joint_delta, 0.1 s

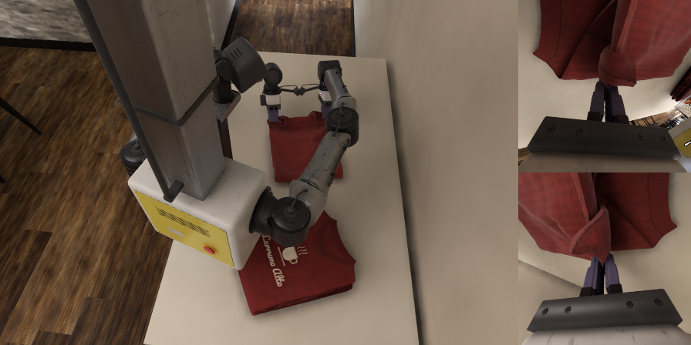R joints 90 7 -103 40 101 -106 -89, 646 -144 881, -35 -20 -92, 79 47 -40, 8. L joints 87 20 -92 79 111 -87 -3, 538 40 881, -35 -20 -91, -79 -46 40, 7. Torso joints 227. Base. Camera -363 -369 1905, 51 27 -82, 44 -90 -3

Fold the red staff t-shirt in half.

R479462493423487497463499 L485497495477500507479499 B500500500
